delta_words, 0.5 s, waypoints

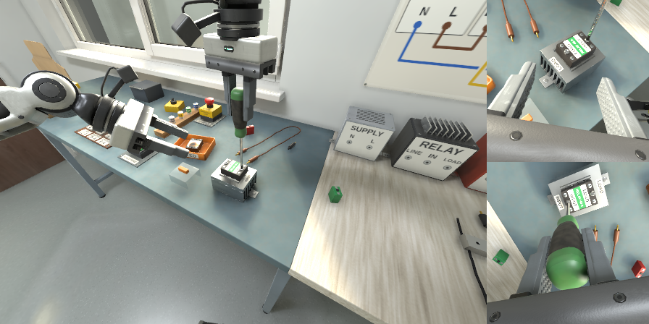R -7 155 323, 0 100 0, -80 1 60, 29. L -138 233 324, 79 59 20, 24 0 -97, 64. Base. Head 6 42. Camera 397, 0 67 74, 100 0 0

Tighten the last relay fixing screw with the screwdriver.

R up 6 away 2 cw 41 close 10 L away 1 cw 1 B500500500
